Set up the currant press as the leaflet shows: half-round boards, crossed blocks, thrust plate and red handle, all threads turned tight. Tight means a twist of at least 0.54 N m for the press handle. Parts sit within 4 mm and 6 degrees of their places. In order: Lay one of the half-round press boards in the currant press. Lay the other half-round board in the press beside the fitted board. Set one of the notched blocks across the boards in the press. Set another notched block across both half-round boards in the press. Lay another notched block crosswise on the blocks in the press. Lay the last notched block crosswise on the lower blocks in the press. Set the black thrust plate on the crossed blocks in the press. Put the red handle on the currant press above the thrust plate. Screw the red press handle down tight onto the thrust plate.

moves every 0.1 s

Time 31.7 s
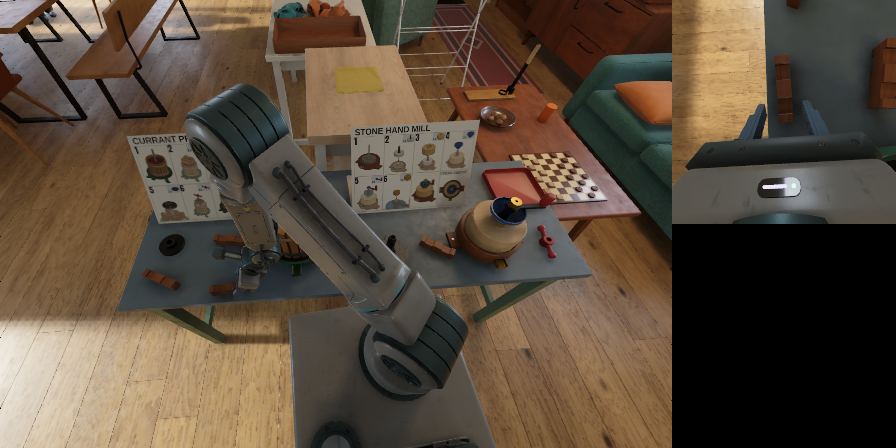C557 R429693322448585493487500599052e474556318 E492557

R493519500
R496515500500499500500
R498511500
R500506500
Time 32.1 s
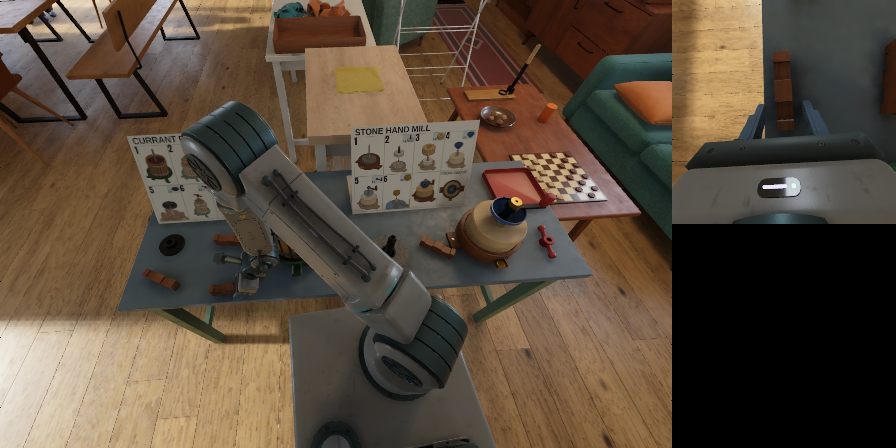C557 R428699322448585492486500599052e469562319 E492557

R500503500500500500460
R500500500500500500460
R500499500500500500465
hold
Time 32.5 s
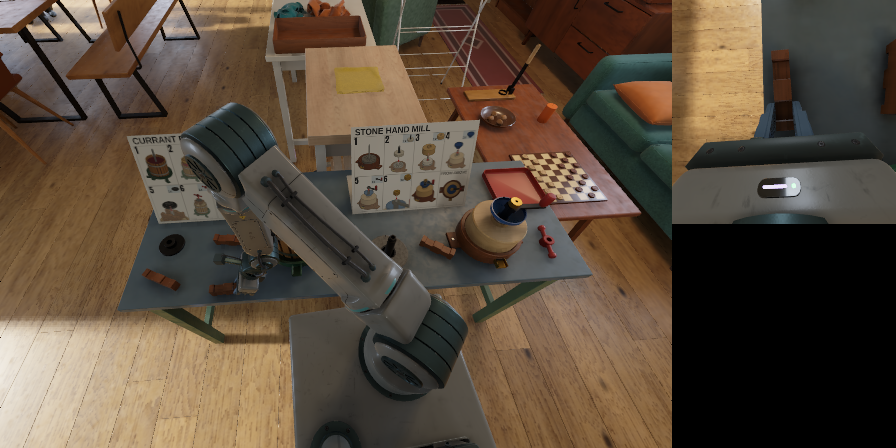C557 R428699322448585492486500599023e469563319 E492557

R500497500500501500500
R500487501500502500500
R500476502500504500500
R501463504500507500500
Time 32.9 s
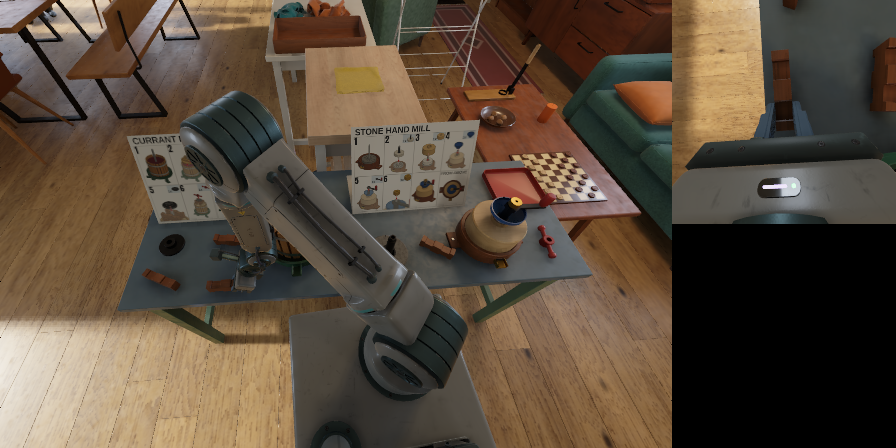C557 R428692322448585495491500600023e472558317 E492557

R501453506500511499500
R502449509500514499500
R503449511500516499500
R504453512500517499500
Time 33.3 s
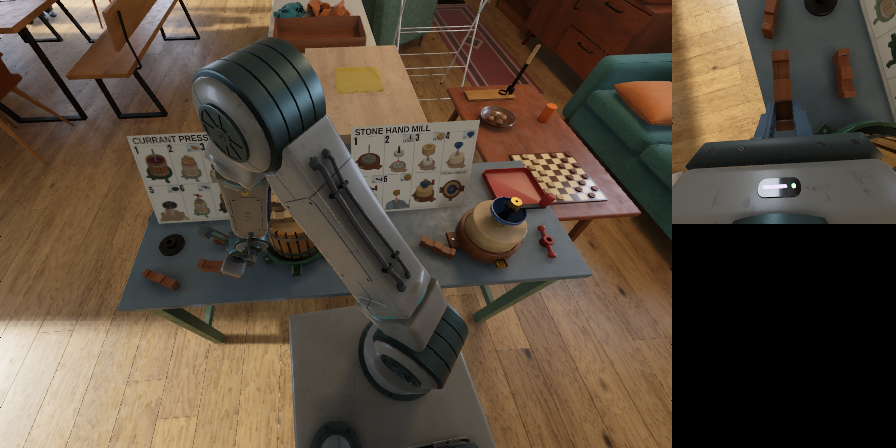C557 R429670326449586506512500599023e485540309 E492557

R504456513500517499500
R506460513500518499500
R507463513500518499500
R508465513500518499500
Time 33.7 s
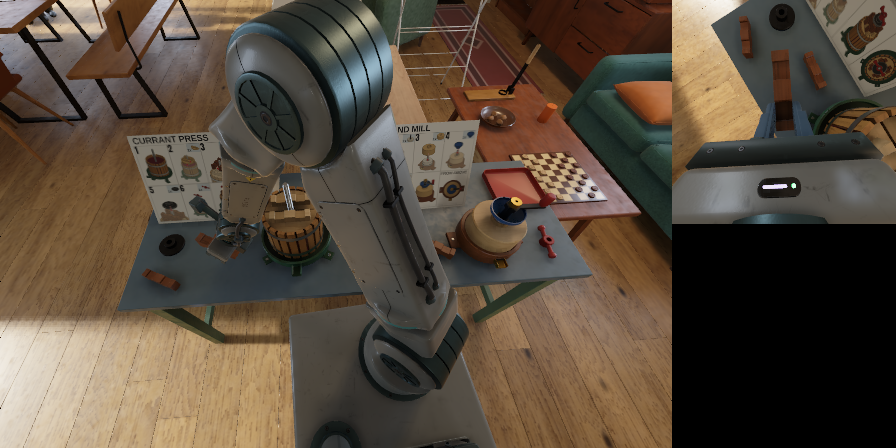C557 R431653332454587519538500592023e499529300 E492557

R510467513500517500500
R512469513500517500500
R513470513500518500500
R515471513500518500500e520490483
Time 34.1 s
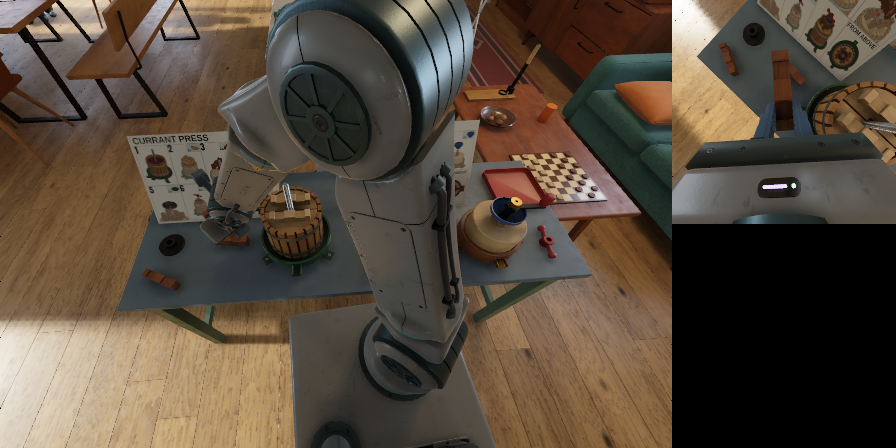C557 R437640338461587530561500579023e508523292 E492557

R517473513501517501500
R520475514501518501500
R522476512501518501500
R524477513501517500500
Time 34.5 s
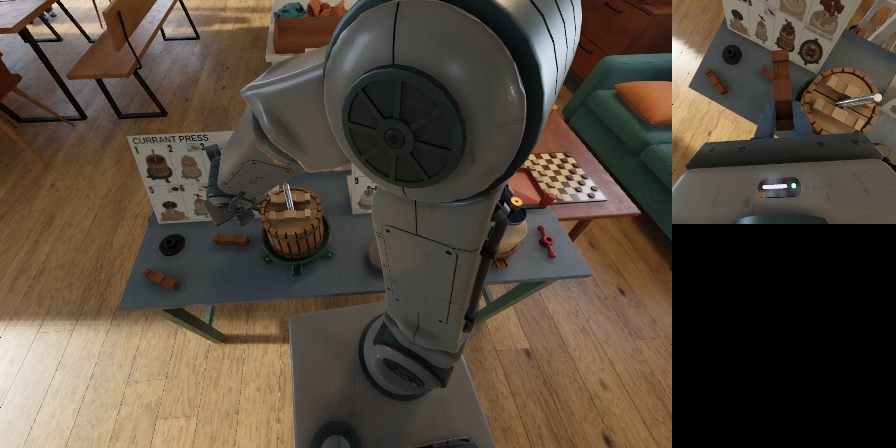C557 R446629344469586541580501560023e517520285 E492557

R527479513502517500500
R530481514502518501500
R534482513502518501500
R540484514501517500500
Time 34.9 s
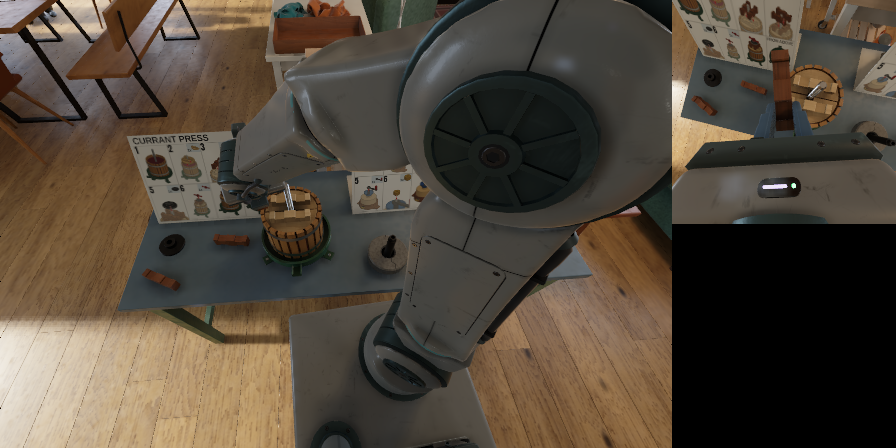C557 R459621350480585549593500537023e526518280 E492557

R545486516501517500500
R548493517501516500500
R547503516500514500500
R536522514500510500500
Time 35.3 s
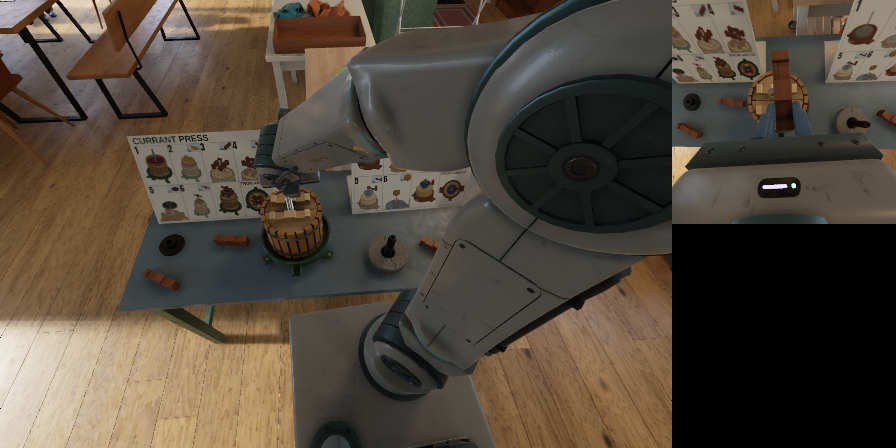C557 R479620357491584553599501515023e533517276 E492557

R521538510500507499500
R506544506
R496542502
R493533499500501500500
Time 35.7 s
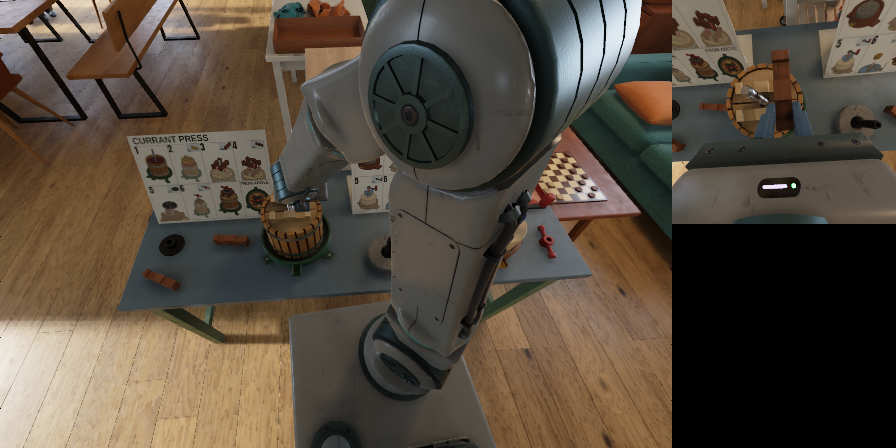C557 R481639359495585553599500511023e521519286 E492557

R493523499
R496512499
hold
hold
